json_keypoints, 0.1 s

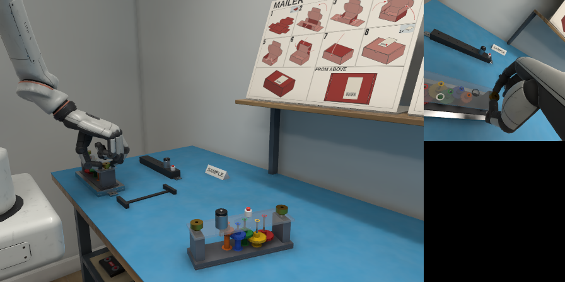R 393 275 72, 6 -2 -100, 94 -35 7, 7, tips 23 46 154, 26 85 156, 9 62 99, -14 58 89, -31 58 80. Base. Camera 93 -605 361, 61 76 -23, 78 -62 -1
{"arm": {"points": [384.9, 277.7, 192.2, 380.2, 280.1, 71.6, 405.0, 270.9, 73.4], "thumb": [23.1, 45.8, 153.9], "index": [26.3, 84.8, 156.5], "middle": [9.2, 62.4, 99.3], "ring": [-13.7, 58.0, 88.7], "little": [-30.7, 57.6, 80.2]}, "base": [0.0, 0.0, 0.000]}

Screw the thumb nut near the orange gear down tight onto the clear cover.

{"arm": {"points": [385.0, 278.0, 192.3, 383.3, 279.3, 71.9, 402.1, 272.3, 73.2], "thumb": [24.9, 47.2, 152.4], "index": [26.4, 83.8, 155.0], "middle": [9.2, 62.4, 99.0], "ring": [-13.8, 58.0, 88.2], "little": [-30.2, 57.7, 79.9]}, "base": [0.0, -0.1, 0.000]}
